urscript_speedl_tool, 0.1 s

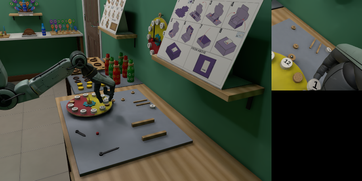R -148 513 1009, 0 100 -1, 92 0 39, 14, tips 20 33 149, 20 78 150, 8 54 76, -14 51 68. Base. Camera 610, 1 42 91, 100 -2 0

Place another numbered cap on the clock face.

speedl(in_tool([0.096, 0.045, 0.052, 0.01, -0.01, 0.05]), a=5)
rq_move(255)
set_thumb([0.000, 0.000, 0.000])
set_index([0.000, 0.000, 0.000])
set_middle([0.000, 0.000, 0.000])
set_ring([0.000, 0.000, 0.000])
set_base([0.000, 0.000, 0.00])
